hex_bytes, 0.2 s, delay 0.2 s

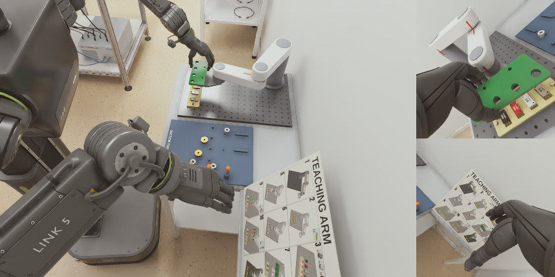R -5 452 187, 0 100 0, 100 0 5, 81, tips 13 -10 103, 18 89 104, 3 90 105, -11 90 102, -24 88 86. L -14 681 814, -1 100 -5, -99 0 13, 52, tips 11 -6 104, 18 -71 105, 3 -71 105, -11 -72 102, -23 -66 92. Base. Camera 807, 2 82 57, 100 -2 0

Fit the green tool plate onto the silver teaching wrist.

8008008008008008000008008008008008008008008008008008008008008008007F78028428008008008A680D804805800800800800800800800800800800800800800800800
